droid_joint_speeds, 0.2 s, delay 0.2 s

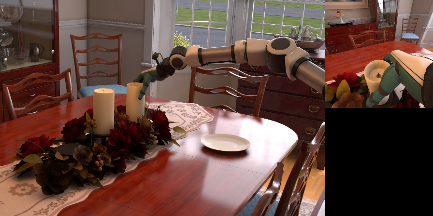R joints -143 -71 -117 58 -79 33 76, 1150 -239 958, 36 45 -82, 78 -63 0, 96, tips 15 -12 123, 21 106 124, 4 107 125, -12 107 122. Camera 223 1232 1406, 46 -84 -28, -87 -49 5

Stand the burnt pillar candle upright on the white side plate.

[0.00, 0.00, 0.00, 0.00, 0.00, 0.00, 0.00, 0.11, 0.000, 0.027, 0.005, 0.000, -0.030, 0.004, 0.000, -0.012, 0.000, 0.000, -0.012, 0.000]
